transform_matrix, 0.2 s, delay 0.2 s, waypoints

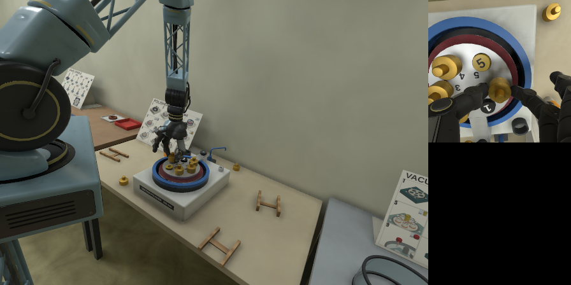R 489 338 159, -1 3 -100, -31 95 3, 33, tips 0 -29 175, 30 94 176, 0 27 177, -30 94 176. Base. Camera 162 -456 630, 52 75 -41, 85 -51 13
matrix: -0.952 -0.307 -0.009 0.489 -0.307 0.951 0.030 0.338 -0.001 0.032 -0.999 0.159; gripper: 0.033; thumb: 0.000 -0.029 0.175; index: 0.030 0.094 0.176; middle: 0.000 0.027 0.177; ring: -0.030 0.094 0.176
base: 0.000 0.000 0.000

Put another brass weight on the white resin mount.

matrix: -0.951 -0.308 0.002 0.489 -0.308 0.951 0.030 0.338 -0.011 0.028 -1.000 0.152; gripper: 0.018; thumb: 0.000 -0.012 0.169; index: 0.030 0.095 0.176; middle: 0.000 -0.001 0.167; ring: -0.030 0.095 0.176
base: 0.000 0.000 0.001
